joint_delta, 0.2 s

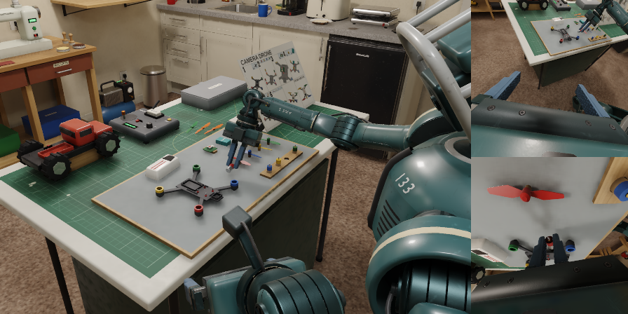R joints 64 35 -38 48 -103 93 91, 612 -323 56, 11 45 -89, -99 0 -13, 14. L joints -8 57 58 143 -72 90 -2, 303 282 268, 59 -56 -58, -69 -72 -1, 110. Torso joints 325. Base. Camera 126 634 674, 39 -78 -48, -89 -45 1

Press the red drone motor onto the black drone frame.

R487522491585487489480486 B500500500
